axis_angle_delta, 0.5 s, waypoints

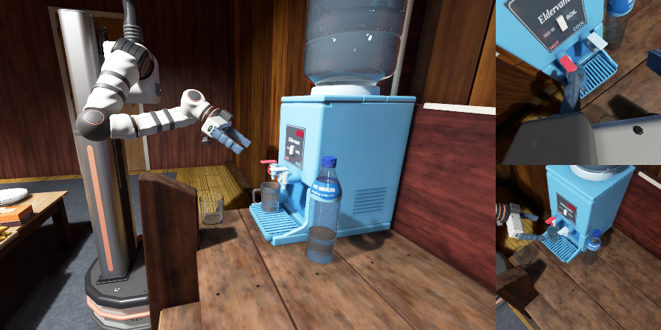R 423 -339 858, 75 -33 -57, -40 -92 0, 96. Camera 279 -1022 982, 21 94 -27, 98 -21 1

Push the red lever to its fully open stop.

done
